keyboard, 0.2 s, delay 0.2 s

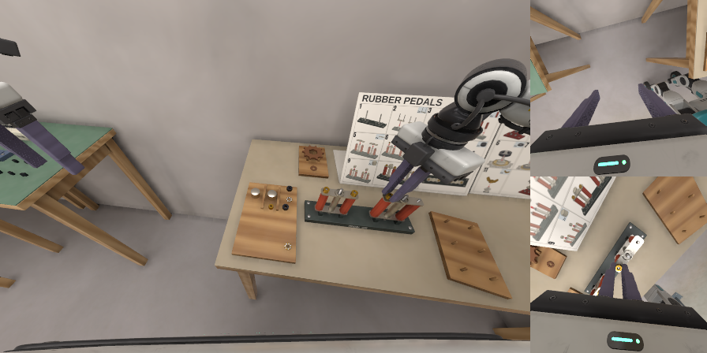R 323 362 267, 0 100 0, 32 0 -95, 15. L -459 269 278, 0 100 0, 98 0 -20, 92. Base. Head -1 48. Camera 498, 0 75 67, 100 0 0

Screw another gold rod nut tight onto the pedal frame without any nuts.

R> e24 x15
